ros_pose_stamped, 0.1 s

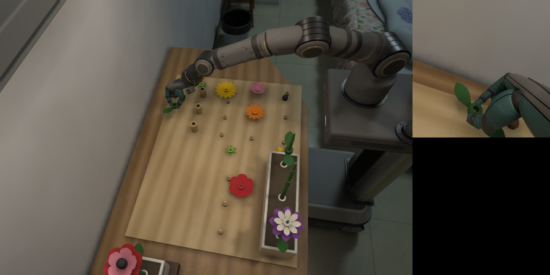R 707 117 61, 10 32 -94, 96 -30 0, 8, tips 13 24 104, 13 52 105, 6 37 55. Base. Camera 415 735 878, 16 -51 -85, -98 -18 -7
pose: {position: {x: 0.7070, y: 0.1169, z: 0.0607}, orientation: {x: -0.793, y: -0.585, z: -0.139, w: 0.102}}
gripper: {position: 0.0081}
thumb: {thumb_x: 0.0130, thumb_y: 0.0237, thumb_z: 0.1041}
index: {index_x: 0.0132, index_y: 0.0516, index_z: 0.1054}
middle: {middle_x: 0.0058, middle_y: 0.0371, middle_z: 0.0552}
base: {forward: 0.0000, left: 0.0000, turn_left: 0.000}

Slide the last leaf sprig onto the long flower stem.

pose: {position: {x: 0.7068, y: 0.1174, z: 0.0622}, orientation: {x: -0.792, y: -0.585, z: -0.139, w: 0.102}}
gripper: {position: 0.0000}
thumb: {thumb_x: 0.0136, thumb_y: 0.0293, thumb_z: 0.1031}
index: {index_x: 0.0137, index_y: 0.0466, index_z: 0.1036}
middle: {middle_x: 0.0058, middle_y: 0.0376, middle_z: 0.0543}
base: {forward: 0.0000, left: 0.0002, turn_left: 0.000}
